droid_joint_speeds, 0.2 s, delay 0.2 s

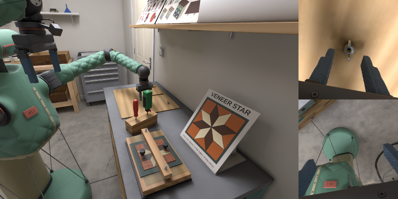R joints 136 55 -86 126 -43 105 -101, 429 -203 410, 0 0 -100, 0 -100 0, 110. L joints 111 57 -111 111 99 -83 -14, 724 317 57, 0 0 -100, -90 -43 0, 44. Torso joints 525. Camera 783 -668 553, -2 89 -45, 100 2 0

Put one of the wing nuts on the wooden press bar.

[0.00, 0.00, 0.00, 0.00, 0.00, 0.00, 0.00, 0.00, -0.06, 0.00, -0.02, 0.00, -0.05, 0.06, 0.44, 0.71, 0.000]
